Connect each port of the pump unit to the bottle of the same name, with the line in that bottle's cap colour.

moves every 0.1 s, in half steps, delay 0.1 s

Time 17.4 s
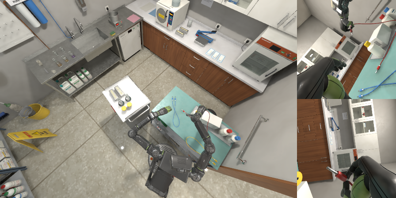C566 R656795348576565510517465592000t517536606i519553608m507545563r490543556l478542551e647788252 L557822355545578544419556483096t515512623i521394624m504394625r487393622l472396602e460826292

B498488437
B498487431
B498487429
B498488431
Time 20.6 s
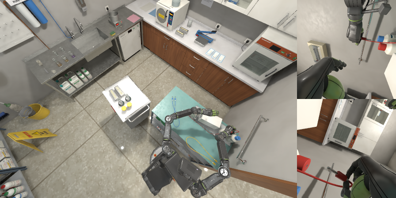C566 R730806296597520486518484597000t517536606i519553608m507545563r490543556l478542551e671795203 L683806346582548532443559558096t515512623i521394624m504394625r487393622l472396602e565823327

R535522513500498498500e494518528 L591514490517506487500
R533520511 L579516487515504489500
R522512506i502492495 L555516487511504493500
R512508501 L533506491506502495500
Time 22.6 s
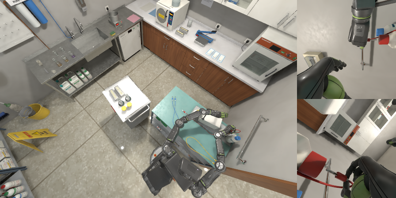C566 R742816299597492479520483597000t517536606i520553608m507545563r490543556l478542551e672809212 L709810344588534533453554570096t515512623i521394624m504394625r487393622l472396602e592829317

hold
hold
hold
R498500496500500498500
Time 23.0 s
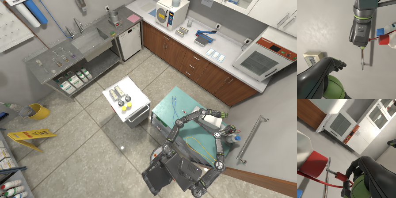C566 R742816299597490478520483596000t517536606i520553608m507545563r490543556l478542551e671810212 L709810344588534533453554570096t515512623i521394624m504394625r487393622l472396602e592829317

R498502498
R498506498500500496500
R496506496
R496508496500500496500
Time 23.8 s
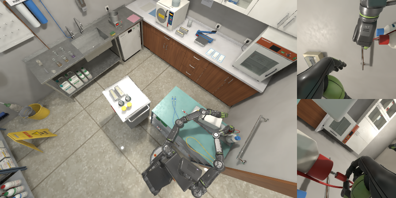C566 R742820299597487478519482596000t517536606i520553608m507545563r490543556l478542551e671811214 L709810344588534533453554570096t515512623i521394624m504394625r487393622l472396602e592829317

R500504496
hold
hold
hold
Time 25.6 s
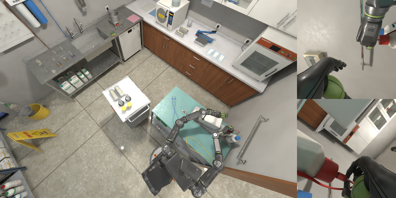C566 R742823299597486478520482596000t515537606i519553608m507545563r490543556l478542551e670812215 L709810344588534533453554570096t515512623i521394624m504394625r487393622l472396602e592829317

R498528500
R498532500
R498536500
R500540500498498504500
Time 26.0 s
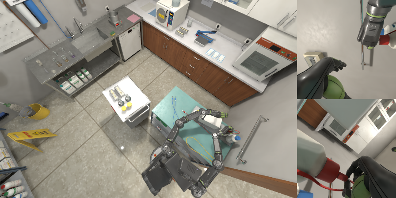C566 R742824298596486477520481596000t514538605i519554609m507545563r490543556l478542551e670813215 L708810344588534533453554570096t515512623i521394624m504394625r487393622l472396602e592828317

R500542502
R498536502
hold
hold
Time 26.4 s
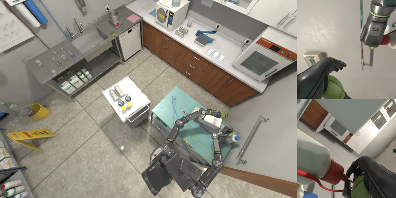C566 R742827298596486477520481596000t514539605i519554609m507545563r490543556l478542551e670814215 L709810344588534533453554570096t515512623i521394624m504394625r487393622l472396602e593829317

hold
R496514502
R496506500
R496496500
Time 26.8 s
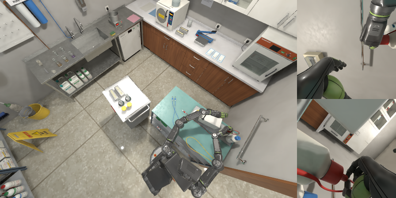C566 R742827298597487478520481596000t514538605i519554609m507545563r490543556l478542551e670814215 L709810344588534533453554570096t515512623i521394624m504394625r487393622l472396602e593829317

R496490500
R496488500
Rt503511495i502487492
Rt503509496i502488493
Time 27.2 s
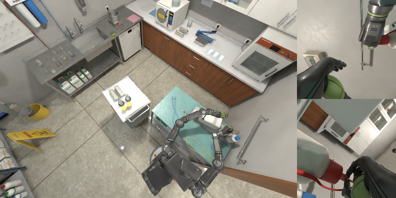C566 R742826299597487478519482597000t516538605i519553609m507545563r490543556l478542551e670812215 L709811345588534533453554570096t515512623i521394624m504394625r487393622l472396602e592829317

Rt503511495i502487492
R499492494i502487491
Rt502507497i501493494m500499502r500499502l500500501
Rt501498501i499504498m500499506r500498506l501498505
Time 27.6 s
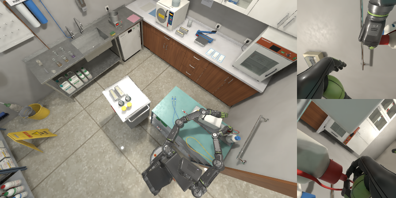C566 R742826299597487478519482597000t516538605i519553609m507545563r490543556l478542551e670812215 L709810345588534533453554570096t515512623i521394624m504394625r487393622l472396602e592828317

Rt501492501i499511499m500498507r500499506
Rt501490503i499512500m500500504r500499507l501498506
Rt500492502i499510500m500500502r500499505
Rt500497500i499503500m500500505
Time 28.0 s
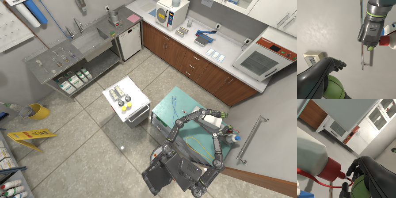C566 R742825299597487478519482596010t518529607i518565608m507543569r490541564l479539558e670811215 L709810344588534533453554570096t515512623i521394624m504394625r487393622l472396602e592828317

Rl500500501
Rl500500501
Ri500499500
hold
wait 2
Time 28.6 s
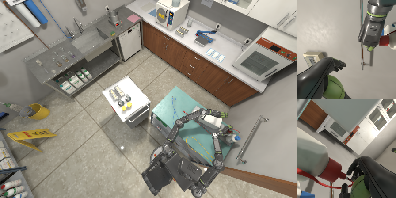C566 R742825299597487478519482596012t518528606i517566608m507543574r490540566l479539560e670812215 L709810344588534533453554570096t515512623i521394624m504394625r487393622l472396602e592829317

hold
R498498496
R490498497
R480498500
R465498505e496502506
R457496506e496502506
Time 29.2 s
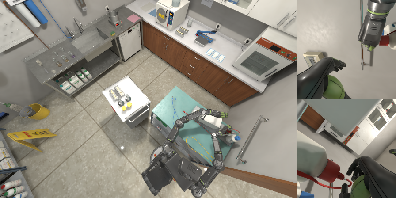C566 R739826299597487478519482596012t518528606i517566608m507543574r490540566l479539560e669811215 L709810344588534533453554570096t515512623i521394624m504394625r487393622l472396602e592829317

R463498505e496502506
R474498502
R488498499
R496498498
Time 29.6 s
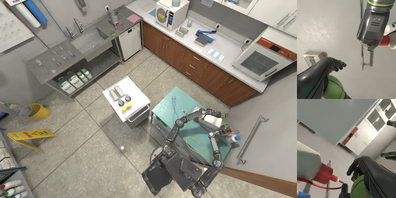C566 R732825301597487478519482597012t518528606i517566608m507543574r490540566l479539560e669810216 L709810344588534533453554570096t515512623i521394624m504394625r487393622l472396602e592828317

hold
hold
R488494495
R474488494
R460480493e500488494
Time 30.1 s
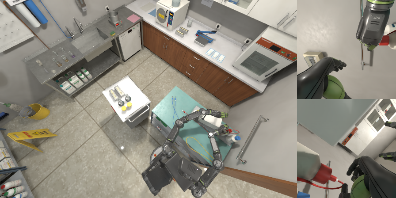C566 R730825301597487478519482597012t518528606i517566608m507543574r490540566l479539560e668810216 L709810344588534533453554570096t515512623i521394624m504394625r487393622l472396602e592828317

R453476490e503488492
R461478491e500490494
R472484494e498494498
R486490495
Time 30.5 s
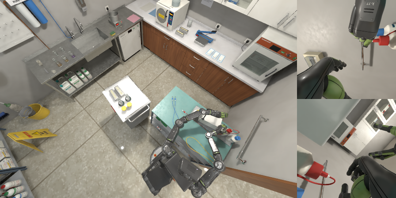C566 R721821300597487479519482597012t518528606i517566608m507543574r490540566l479539560e669806214 L709810344588534533453554570096t515512623i521394624m504394625r487393622l472396602e592829317

R494496496
hold
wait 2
Li499500500m500507500r500502500
Li497500500m500533494r500520501l501508504
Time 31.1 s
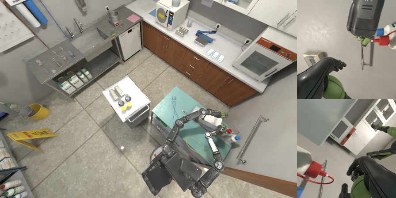C566 R720820300597487478519482596012t518528606i517566608m507543574r490540566l479539560e669805213 L709810344588534533453554570096t515512623i521394624m504394625r487393622l472396602e592829317

Li495500500m501555473r501551487l503537506
Lm502549457r502561457l507561486
Li497500500m502526462r502540448l506552460
Ll504524456
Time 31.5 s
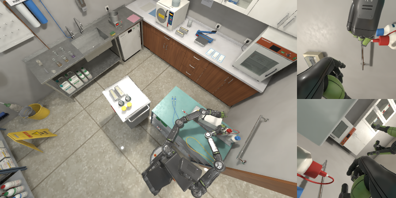C566 R720820300597487478519482596012t518528606i517566608m507543574r490540566l479539560e668805213 L709810344588534533453554570073t515512623i516396624m505453590r489456592l477450599e592829317

Lm500502493r501501488l500503472
Lm500500495r500500498l500500492
L498494496t500495501i500509501m500500496r500500496l500500496
L496484498498498500500t500488501i500516500
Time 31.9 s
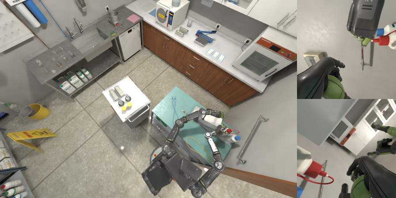C566 R720820300597487478519482596012t518528606i517566608m507543574r490540566l479539560e668805213 L709810344588534533453554570071t515512623i515395624m506456576r490460569l479462562e592829317

L492472497494494501500t500486501i500515496
L482454501489488507500t500488497i500514486
L472440502483484511500t500490491i501512484
L455438506479480510500t500488483i501510488e451434516
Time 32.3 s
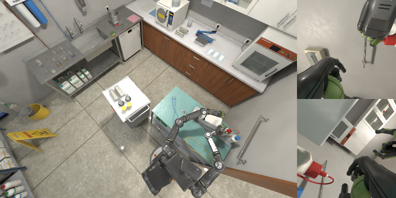C566 R720821300597487478519482597012t518528606i517566608m507543574r490540566l479539560e668805213 L706803345585539536447557563043t515495623i515418615m506457575r490460566l478461560e590824318

L441450511477478512500t500491486i501510496
L424462520475478514500t500489491i501511499
L414474521475478512500t501489497i501505500
L408484524477478512500t502490499i501504500
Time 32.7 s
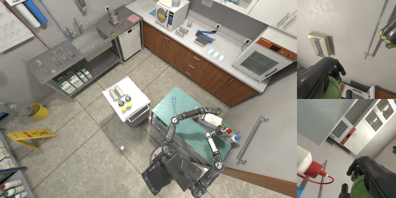C566 R720820300597487478519482596012t518528606i517566608m507543574r490540566l479539560e668805213 L692794349574553541433561543022t516481607i517432608m506457575r490460566l478461559e576810322

L406490524477480512500t500501499i500502499m500500499
L406492524475478512500t500499499i501507498m500500497r500499498l501499498e422470502
L406494524475478514500t500501500i500501500m500499500r500499500l501500500e426472496
L406494524475478514500t501497500m500500501r500500501
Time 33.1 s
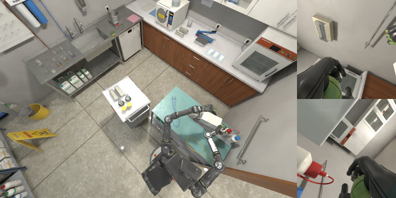C566 R720820300597487478519482597012t518528606i517566608m507543574r490540566l479539560e669805213 L670793355563566541423561520015t517476606i518436606m506457573r490460565l479461558e557802323

L410498525475476514500t501496500l500500501
L416504523475476514500t500497499i500503499r500500499
L422512522477476514500t500492498i501509497m500500497r500500497l500500498
L432522518477478514500t500499501i500499501m500500501r500500501l500500501
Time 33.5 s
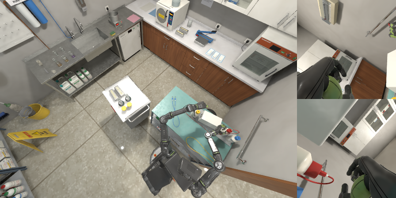C566 R720820300597487478519482596012t518528606i517566608m507543574r490540566l479539560e669805213 L650794361549579536416554494011t517472606i518436607m506457574r490460565l479461559e543800322

L440532517475478514500m500500501r500500501l500500501
L449544514475476512500e472502496
L457554512477476512500t500501500e478506498
L467566509477478514500e484512501
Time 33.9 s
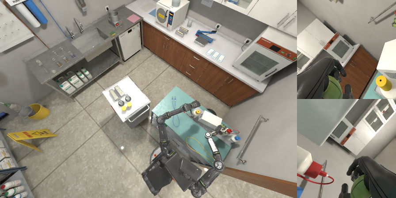C566 R720821300597487478519482597012t518528606i517566608m507543574r490540566l479539560e669805213 L637804364535590528415542470011t517472607i518435608m506457574r490460566l478461560e536801322

L475578508477478514500
L484586505475476514500
L492592503475476514500
L494596503477478512500
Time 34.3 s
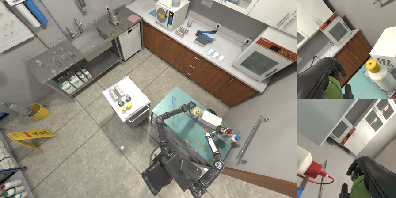C566 R720820300597487478519482596012t518528606i517566608m507543574r490540566l479539560e669805213 L632822366521597514418526448011t517472606i518434608m506457574r490460566l478461560e533804322

L494598501477480512500e509514507
L494600501479480512500e511514507
L494596501481480510500e515514507
L496590502483484509500e511518507
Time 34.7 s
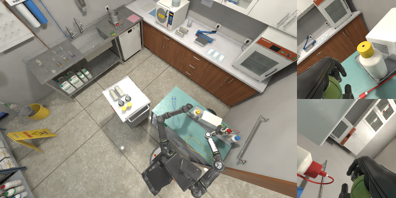C566 R720820300597487478519482596012t518528606i517566608m507543574r490540566l479539560e669805213 L630845367511599500426508433011t517472606i518434608m506457574r490460566l478461560e535808324

L498580500490490505500e511518507
L498556498496496502500
L498532496
L498512496500500500500
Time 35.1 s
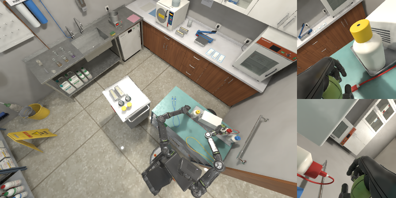C566 R720821300597487478519482597012t518528606i517566608m507543574r490540566l479539560e669806213 L629861367508599493431501428011t517472606i518434608m506457574r490460566l478461560e537811325

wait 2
L500496498
hold
L502504496
L502514494
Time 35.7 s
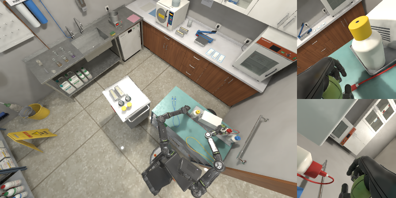C566 R720820300597487478519482596012t518528606i517566608m507543574r490540566l479539560e669806213 L629862367508599493431500428011t517472606i518434608m506457574r490460566l478461560e537812326

L503532490e501522506
L505546488
L505554490
L505554490
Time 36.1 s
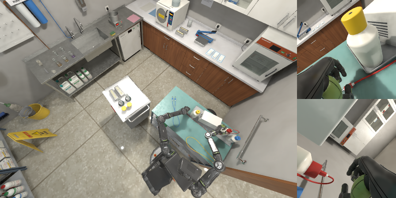C566 R720820300597487478519482596012t518528606i517566608m507543574r490540566l479539560e669805213 L630869366508599493431500428011t517472606i518434608m506457574r490460566l478461560e537815327

L503538492
L500520494
L500512496
L500512498498500500500
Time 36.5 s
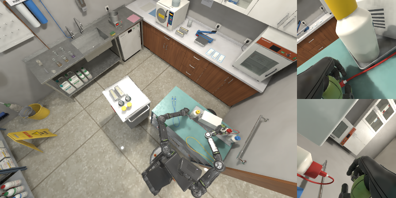C566 R720821300597487478519482597012t518528606i517566608m507543574r490540566l479539560e669805213 L631878365507600493431500428011t517472606i518434608m506457574r490460566l478461560e538818327

L500510498
L500510498
L498508496
R500498498 L498510496
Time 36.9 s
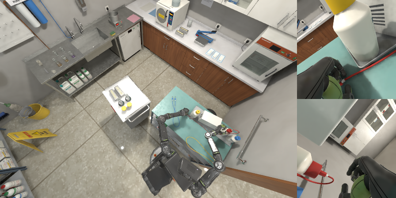C566 R720820299597487478519482596012t518528606i517566608m507543574r490540566l479539560e669805213 L631881365508599493431500428011t517472606i518435608m506457574r490460566l478461560e539819327

hold
hold
L498504498t500496501i500504501
L498498498
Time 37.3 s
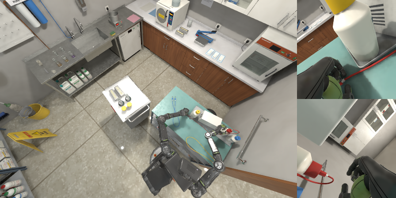C566 R720820300597487478519482596012t518528606i517566608m507543574r490540566l479539560e669806214 L631881365508599493431500428011t517471606i518435607m506457574r490460566l478461560e539819327

L498496496t500496500i500505500
Lt500497500i501505500
Li501505500
Lt500498500i501505500
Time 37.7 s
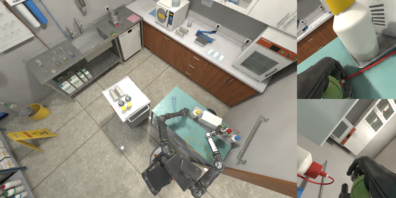C566 R720821300597487478519482597012t518528606i517566608m507543574r490540566l479539560e669805214 L631880365508599492431500428004t517467606i518440608m506457574r490460566l478461560e539819327

Lt500498500i500505500
Lt500497500i500505500
Lt500497500i500505500
Lt500502500i501505499
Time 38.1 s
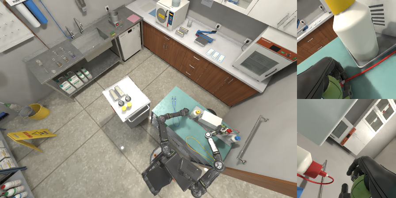C566 R720820300597487478519482596012t518528606i517566608m507543574r490540566l479539560e669805213 L631880364508599492431500428000t517464607i519445608m506457574r490460566l478461560e539819327

Lt500499498i500503498
L498492498t501495497i501505497m500500498r500500498l501500498
L498482500502500500500t501492496i502506496m500500497r500500497
L491470507t500495498i501504498m500500497r500500497l501500497
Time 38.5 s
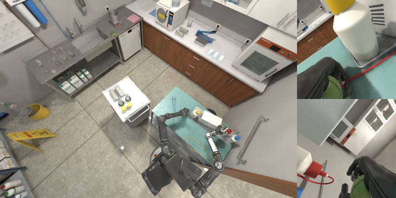C566 R720820300597487478519482596012t518528606i517566608m507543574r490540566l479539560e669805213 L631880364507599492431499428000t518465606i519447608m506457573r490460565l479461559e539819327

L483464517t500497499i500503499m500500497r500500497
L471474530m500500497r500500497l500500497e486494497
L463488539i500503498m500500497
L460494545t500496498r500499498l500499498
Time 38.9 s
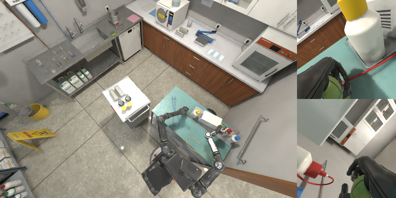C566 R720820300597487478519482596012t518528606i517566608m507543574r490540566l479539560e669805213 L627875369507599493431500428000t518465607i519447608m506457569r490460562l479461556e536818327

L458498545m500499498
L458500543m500499499
L460500541r500499500
L473508530
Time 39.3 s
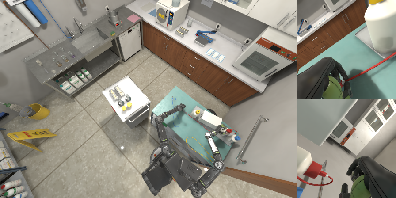C566 R720820300597487478519482597012t518528606i517566608m507543574r490540566l479539560e669805213 L618875379508599493431500428000t518464606i519447608m506456567r490459560l479460554e532820326

L485518517
L494518505
L496516498
L498510496
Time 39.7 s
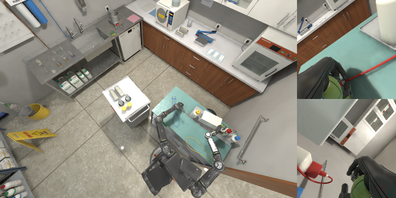C566 R720820300597487478519482597012t518528606i517566608m507543574r490540566l479539560e669805213 L614878384508599493431500428000t518464606i519447608m506456567r490459560l479460554e531822326

L500506496
hold
hold
hold
